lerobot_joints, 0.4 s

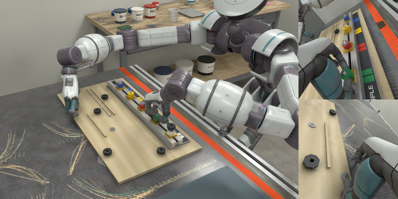R joints 119 34 -73 67 98 -64 -31, 953 -131 23, 2 4 -100, 51 86 5, 18, tips 24 32 133, 26 85 135, 9 54 93. L joints 116 55 -71 110 103 -65 -24, 696 127 53, 1 -4 -100, -24 97 -4, 12, tips 24 -35 133, 27 -78 136, 9 -56 78. Torso joints 269. Base. Camera 1296 1041 806, -45 -73 -52, -85 52 1
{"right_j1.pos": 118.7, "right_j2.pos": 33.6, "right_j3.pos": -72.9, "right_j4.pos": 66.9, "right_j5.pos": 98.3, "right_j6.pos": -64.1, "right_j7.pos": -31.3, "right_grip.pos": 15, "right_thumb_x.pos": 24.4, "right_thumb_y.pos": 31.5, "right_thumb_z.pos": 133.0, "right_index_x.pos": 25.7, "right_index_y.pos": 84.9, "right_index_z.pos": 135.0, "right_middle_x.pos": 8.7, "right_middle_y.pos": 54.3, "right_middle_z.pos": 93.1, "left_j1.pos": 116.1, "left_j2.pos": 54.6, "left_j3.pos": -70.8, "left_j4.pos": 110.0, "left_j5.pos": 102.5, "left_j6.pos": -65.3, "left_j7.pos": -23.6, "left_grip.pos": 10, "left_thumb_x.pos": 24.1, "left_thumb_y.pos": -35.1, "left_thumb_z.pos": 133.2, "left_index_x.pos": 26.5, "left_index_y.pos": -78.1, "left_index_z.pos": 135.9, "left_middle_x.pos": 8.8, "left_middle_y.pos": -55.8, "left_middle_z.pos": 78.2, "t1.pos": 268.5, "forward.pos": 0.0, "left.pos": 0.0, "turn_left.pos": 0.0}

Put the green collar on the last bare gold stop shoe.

{"right_j1.pos": 118.7, "right_j2.pos": 33.6, "right_j3.pos": -72.9, "right_j4.pos": 66.9, "right_j5.pos": 98.3, "right_j6.pos": -64.1, "right_j7.pos": -31.3, "right_grip.pos": 15, "right_thumb_x.pos": 24.3, "right_thumb_y.pos": 30.5, "right_thumb_z.pos": 133.2, "right_index_x.pos": 25.7, "right_index_y.pos": 85.1, "right_index_z.pos": 135.1, "right_middle_x.pos": 8.7, "right_middle_y.pos": 54.3, "right_middle_z.pos": 93.2, "left_j1.pos": 115.7, "left_j2.pos": 54.4, "left_j3.pos": -70.8, "left_j4.pos": 109.4, "left_j5.pos": 102.4, "left_j6.pos": -65.3, "left_j7.pos": -24.1, "left_grip.pos": 9, "left_thumb_x.pos": 23.4, "left_thumb_y.pos": -35.0, "left_thumb_z.pos": 133.2, "left_index_x.pos": 26.6, "left_index_y.pos": -79.1, "left_index_z.pos": 135.8, "left_middle_x.pos": 8.8, "left_middle_y.pos": -55.9, "left_middle_z.pos": 78.1, "t1.pos": 268.5, "forward.pos": -0.1, "left.pos": 0.0, "turn_left.pos": 0.0}
